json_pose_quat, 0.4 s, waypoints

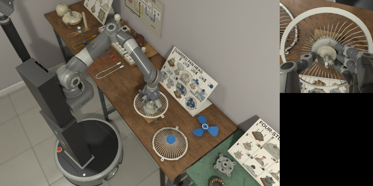R 352 -401 133, 0 0 -100, 12 99 0, 54, tips 0 -38 176, 30 32 178, 0 39 178, -30 33 178. Base. Camera -333 -897 1388, 45 39 -80, 65 -76 0
{"arm": {"position": [0.352, -0.401, 0.133], "rotation": [0.002, 0.058, 0.998, -0.001], "gripper": 0.054, "thumb": [0.000, -0.038, 0.176], "index": [0.030, 0.032, 0.178], "middle": [0.000, 0.039, 0.178], "ring": [-0.030, 0.033, 0.178]}, "base": [0.000, 0.000, 0.000]}

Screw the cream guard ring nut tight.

{"arm": {"position": [0.352, -0.400, 0.133], "rotation": [0.000, -0.302, 0.953, 0.002], "gripper": 0.065, "thumb": [0.000, -0.045, 0.176], "index": [0.030, 0.042, 0.178], "middle": [0.000, 0.043, 0.177], "ring": [-0.030, 0.041, 0.178]}}
